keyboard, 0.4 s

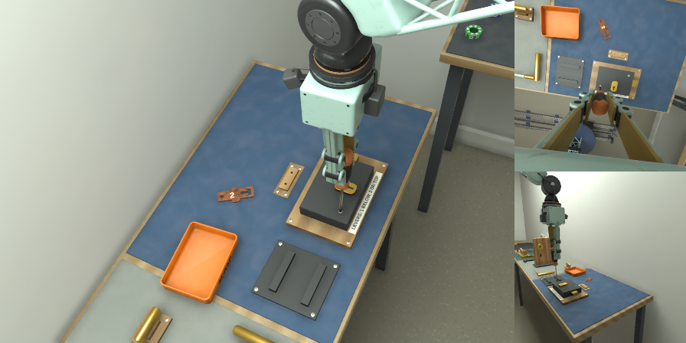R 46 776 543, -1 100 0, 43 0 90, 32. Camera 990, -11 82 57, 99 13 0

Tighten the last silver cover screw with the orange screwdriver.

> r8 s1 q16 x31
